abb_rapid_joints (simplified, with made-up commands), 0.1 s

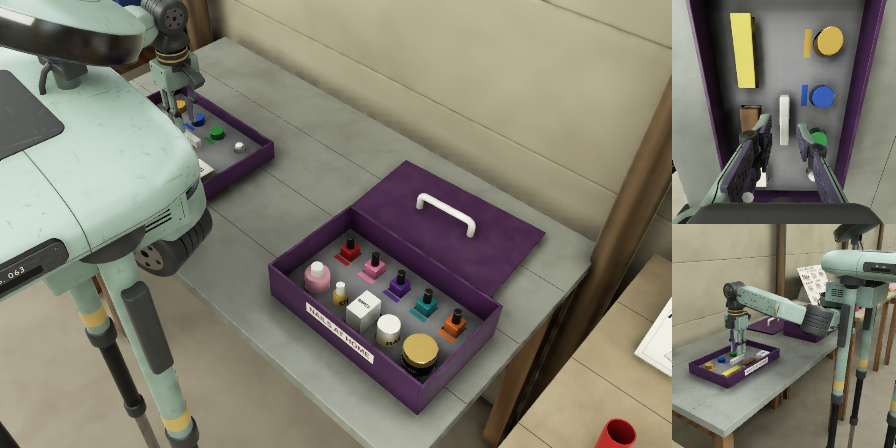R joints -112 102 77 111 74 98 85, 479 367 84, -1 0 -100, 100 7 -1, 31. Torso joints 572. Base. Camera -52 -684 914, 48 51 -71, 74 -68 1
MoveAbsJ [-112.3,102.2,77.3,110.7,74.2,97.6,85.3], v10, fine, tool0;
g_MoveTo 31.3;
Set_torso [572.3];
Set_base [0.0,0.0,0.0];

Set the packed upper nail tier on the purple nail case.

MoveAbsJ [-112.2,101.5,78.3,111.1,75.1,96.9,85.1], v40, fine, tool0;
g_MoveTo 22.3;
Set_base [-0.1,0.0,0.0];
